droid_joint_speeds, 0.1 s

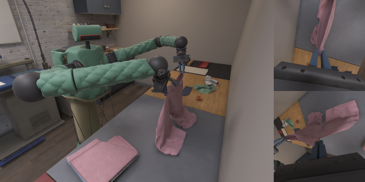R joints 111 48 -99 97 -52 68 -135, 806 -150 357, 0 58 -82, 0 -82 -58, 3. L joints 114 49 -99 103 -77 80 -37, 800 207 358, 22 -17 -96, -98 0 -22, 11. Torso joints 620. Base. Camera 1043 -835 709, -46 76 -45, 85 52 0

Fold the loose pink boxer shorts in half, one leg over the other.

[-0.08, 0.17, -0.03, 0.36, -0.14, -0.18, 0.13, 1.00, -0.08, 0.14, -0.03, 0.33, -0.09, -0.07, 0.19, 0.95, 0.001, 0.000, 0.000, 0.00]
